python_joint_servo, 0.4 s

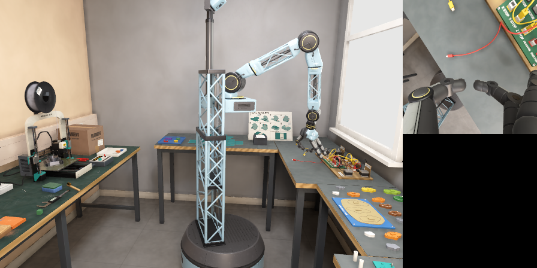R joints 33 56 16 120 16 9 17, 565 -90 112, 4 27 -96, 57 -80 -20, 14, tips 0 -20 158, 30 125 157, 0 17 160, -30 125 157. Torso joints 740. Base. Camera -506 -1774 635, 19 96 -21, 98 -19 0
arm.servo_j([0.569, 0.984, 0.274, 2.089, 0.274, 0.165, 0.296])
arm.gripper.move(0.014)
arm.move_thumb(0.000, -0.020, 0.158)
arm.move_index(0.030, 0.125, 0.157)
arm.move_middle(0.000, 0.017, 0.160)
arm.move_ring(-0.030, 0.125, 0.157)
torso.move(0.740)
base.move(0.000, 0.000, 0.000)

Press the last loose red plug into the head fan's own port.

arm.servo_j([0.338, 0.980, 0.140, 2.101, 0.577, 0.138, 0.683])
